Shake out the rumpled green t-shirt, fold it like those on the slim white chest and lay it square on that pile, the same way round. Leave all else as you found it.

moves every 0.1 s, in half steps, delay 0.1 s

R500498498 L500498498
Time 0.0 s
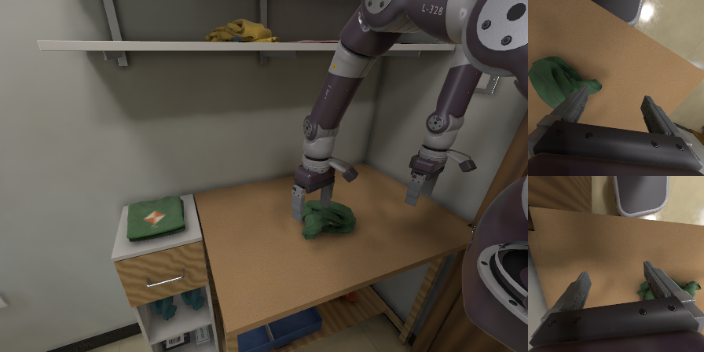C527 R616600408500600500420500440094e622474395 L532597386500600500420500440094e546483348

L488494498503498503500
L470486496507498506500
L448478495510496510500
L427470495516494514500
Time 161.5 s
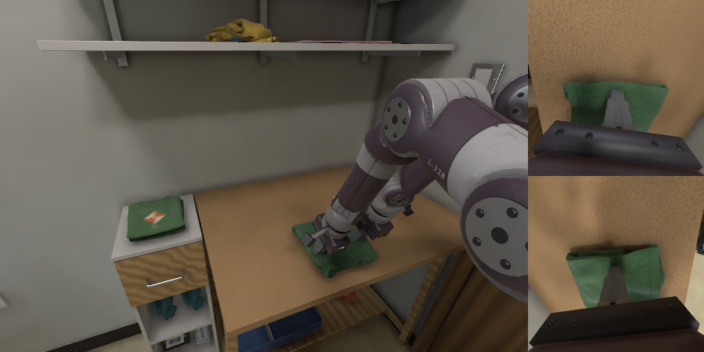C527 R569627395487593535533538413000e600516341 L539629383486593535467462587000e550519324

hold
L500500498
R500500498
L501500496
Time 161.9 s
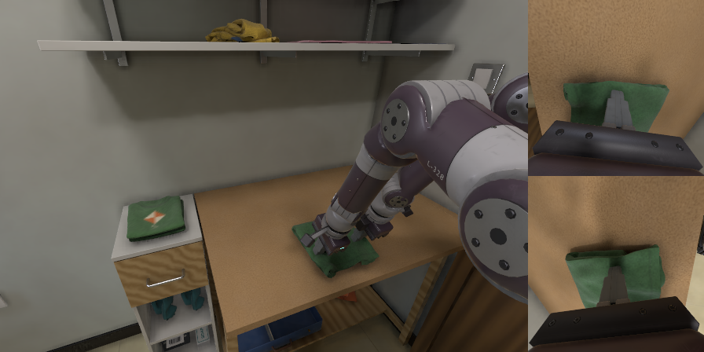C527 R569627395487593535533538413000e600517342 L539630383486593535467463587000e550519324

hold
hold
hold
R500502498 L500500498
R500506498 L500504498
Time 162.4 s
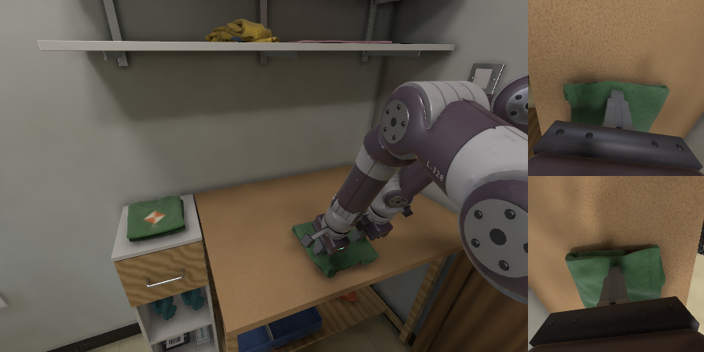C527 R569627395487593535533538413000e600517342 L539630383486593535467462587000e550520324

R503508497 L500504498
R503508497 L500504498
R500510498 L502504498
R500510498 L503504497
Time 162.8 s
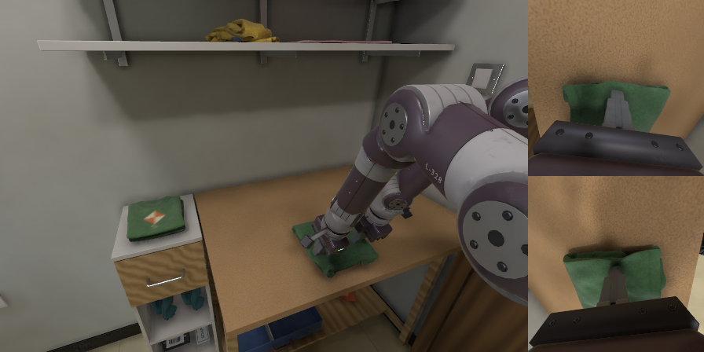C527 R569629395487593536533538413000e600519342 L539631384486593535467462587000e550521324

R501508496 L501504496
R501508496500500500500 L501504496
R500508498 L500506498
R500508498 L500506498
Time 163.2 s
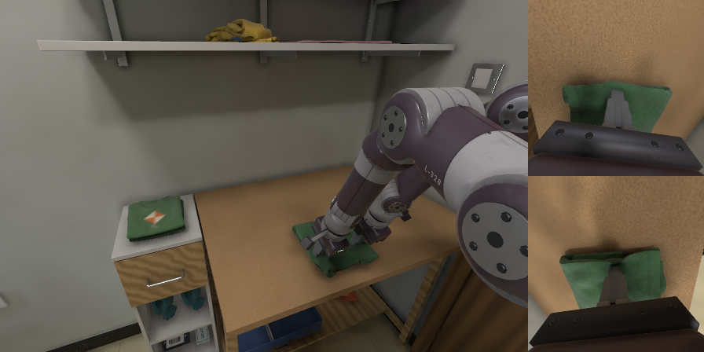C527 R569632395487593535533538413000e599521343 L539632384486593535467462586000e550522324

R501498496 L501498496
hold
hold
R502500498
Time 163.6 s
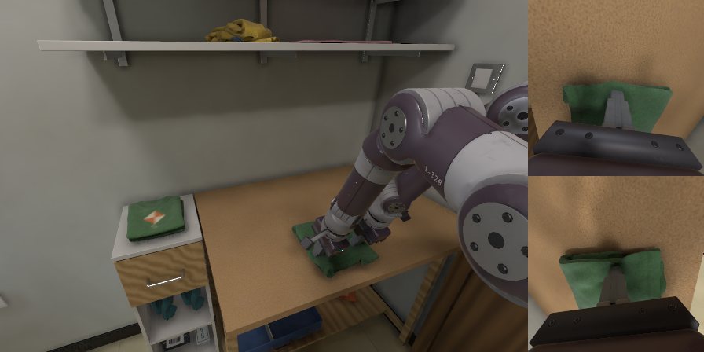C527 R569632395487593535533538413000e599521342 L539632384486593535467462587000e550521324

hold
hold
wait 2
L500502498
R500502498
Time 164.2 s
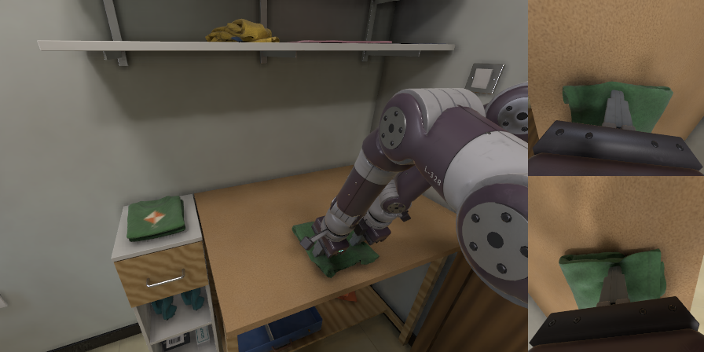C527 R569632395487593535533538413000e600521343 L539632384486593535467462587000e550522324

hold
hold
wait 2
R501500496 L501500496
R504500493 L504500493
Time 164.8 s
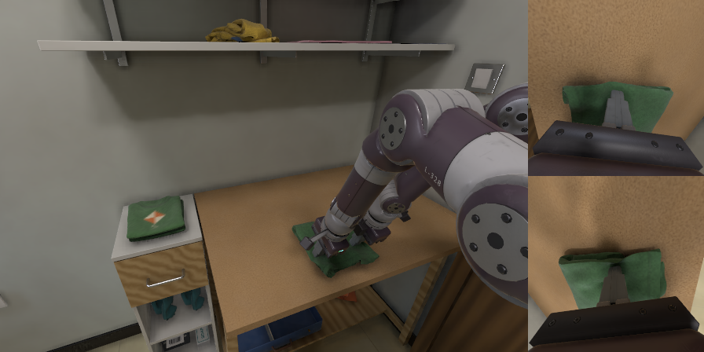C527 R569632395487593535533538413000e599521343 L539632384486593535467462587000e550522324

R504502489 L504502489
R505502485 L506504483
R508502481 L507504479
R509504477 L509504477
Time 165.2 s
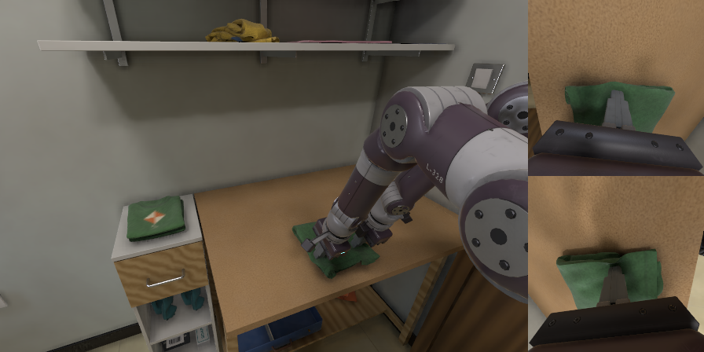C527 R570632393487593535533538413000e599520342 L540633382486592535467462586000e550520324

R509504477 L509506477
R508506479 L509508475498502500500
R508506481 L507508475
R508504483 L507510479
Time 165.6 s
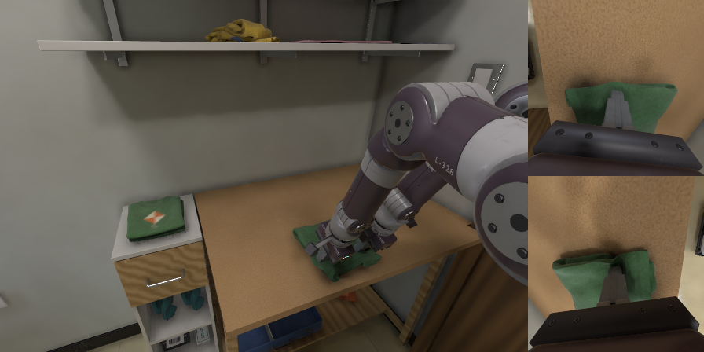C527 R571633390487592536533538414000e600520341 L541633379486592536468462587000e551519323

R507504487 L506510483
L503508484
R503504495
hold
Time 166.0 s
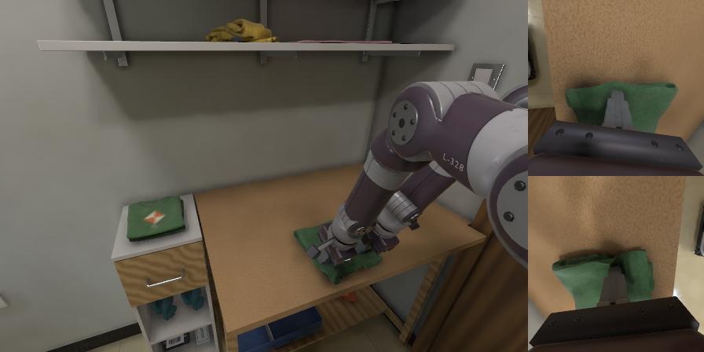C527 R571633389486592536533539414000e600520340 L541633378486592536468461586000e552519322

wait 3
R504504491 L502508488
R507504485 L503508484
R508502481 L507508479
R511502478 L507508475
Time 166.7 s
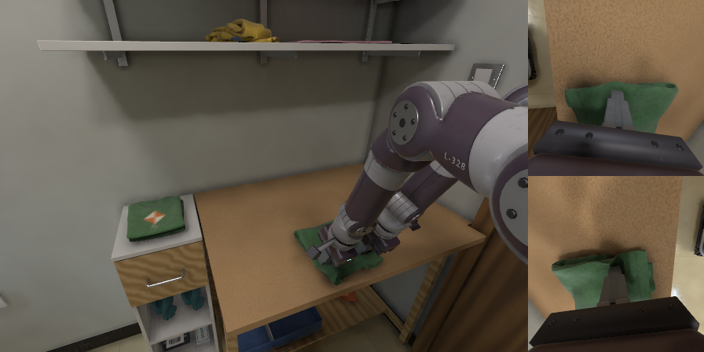C527 R572633387486592536533539414000e600519338 L542633377486592536468461586000e552519321

R511502476 L507508475
R509502475 L507508475
R509502475 L507508475
R511502476 L507508475
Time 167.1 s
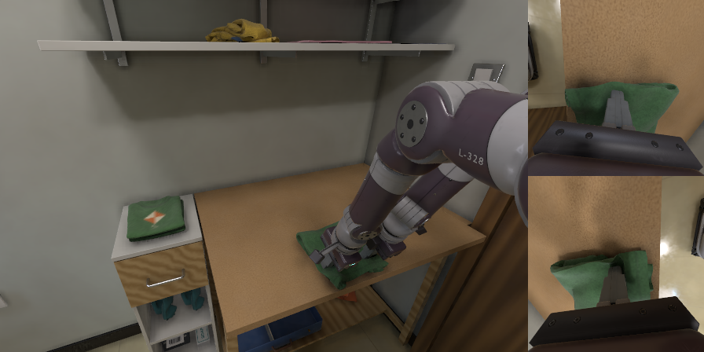C527 R573633383486592536532539414000e602519335 L543633373486592536468461586000e553519318

R511502476 L507508475
R509502477 L507508475
R509502477 L507506475
R509500477 L507506477
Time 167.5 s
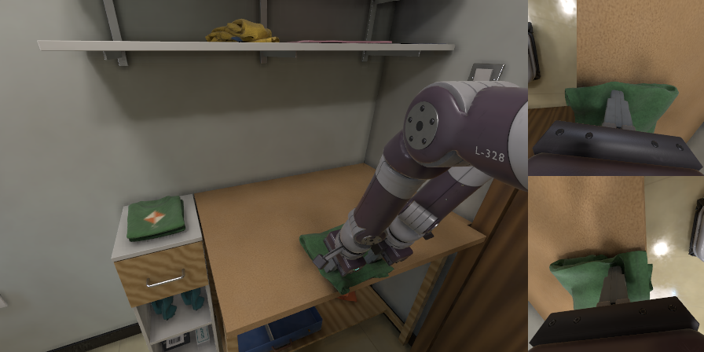C527 R575633379486592536533539414000e604519331 L544633370486592536468461586000e554519315

R511500478 L507506477
R511502478 L507506477
R508502481 L506506481
R505500487 L505506485
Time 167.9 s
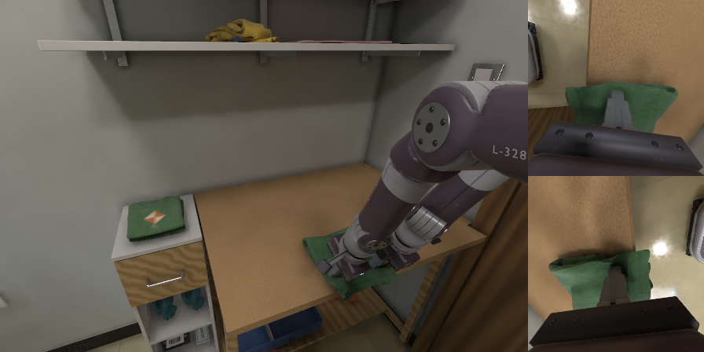C527 R577633374486592536533539414000e606519328 L546633366486592536468461586000e555518312

R504500493
R503502497498500500500
hold
hold
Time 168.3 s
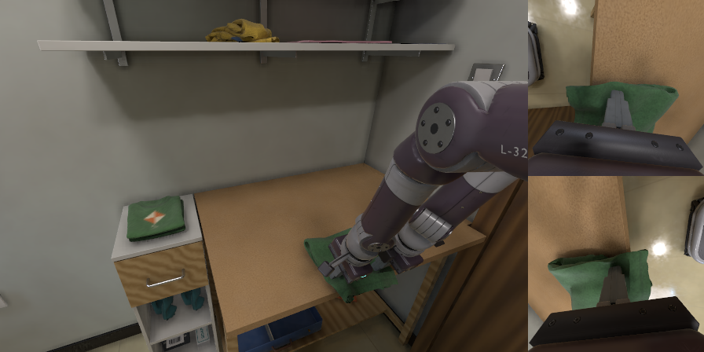C527 R577633373486592536533538414000e606518327 L546633366486592536468461586000e555518312

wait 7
L499506496
hold
L501506496500498500500
R500500498
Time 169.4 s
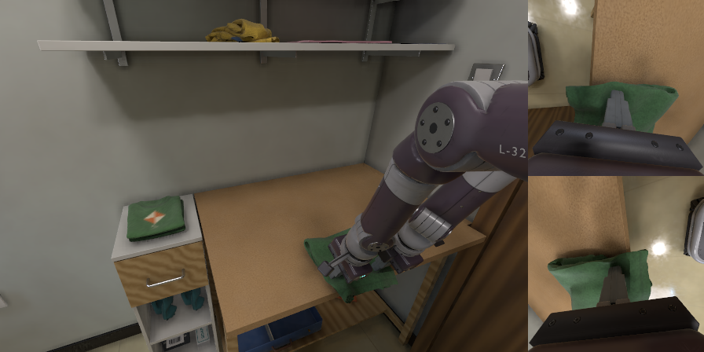C527 R577633373486592535533538413000e606518328 L546633366486592536468462586000e555518312

L499504496
hold
hold
hold
Re503506497
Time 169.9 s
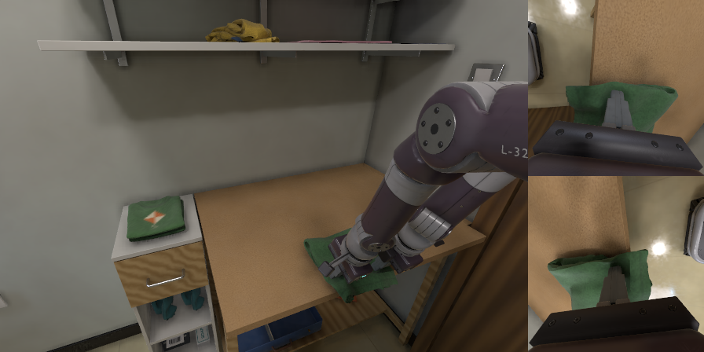C527 R577633373486593535533538413000e605518328 L546633366486592536467461586000e555518312

hold
hold
R500500500
hold
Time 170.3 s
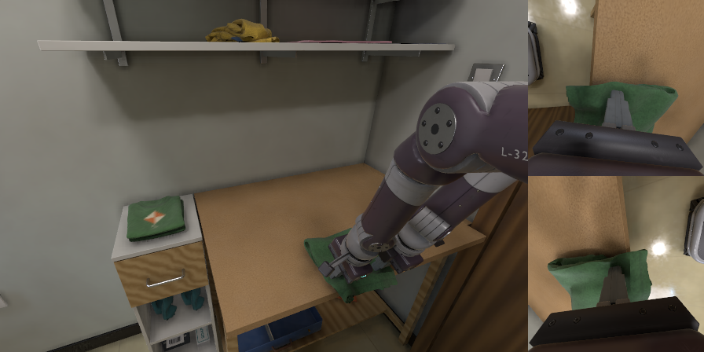C527 R577633373486593535533538413000e606519327 L546633366486592536467461586000e555518312

hold
R500500500
hold
R500500500502500498500
hold
R500494500502498502500 L499498496500500498500
